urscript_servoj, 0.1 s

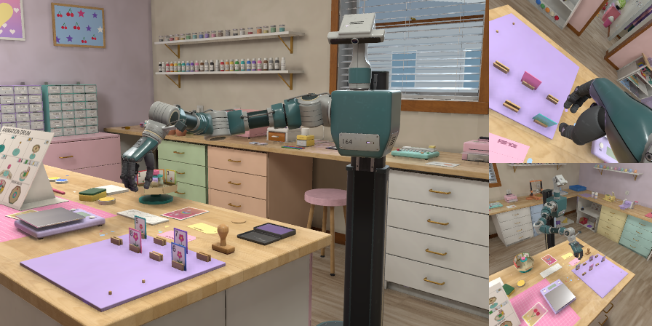R joints 68 63 -55 74 62 -67 24, 642 -463 159, 0 1 -100, 96 -27 0, 25, tips 15 27 125, 23 67 125, 6 67 126, -10 40 66, -22 39 60. Torso joints 629. Base. Camera 1744 473 459, -87 -47 -16, -48 88 0
servoj([1.1831, 1.1069, -0.9568, 1.2951, 1.0838, -1.1706, 0.4122])
rq_move(187)
set_thumb([0.015, 0.027, 0.125])
set_index([0.023, 0.067, 0.125])
set_middle([0.006, 0.067, 0.126])
set_ring([-0.010, 0.040, 0.066])
set_little([-0.022, 0.039, 0.060])
set_torso([0.629])
set_base([0.000, 0.000, 0.0000])

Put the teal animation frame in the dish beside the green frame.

servoj([1.1094, 1.0635, -0.9690, 1.2414, 1.0533, -1.0677, 0.4145])
set_thumb([0.015, 0.026, 0.124])
set_index([0.024, 0.067, 0.126])
set_little([-0.021, 0.039, 0.060])
set_base([0.000, 0.000, -0.0003])
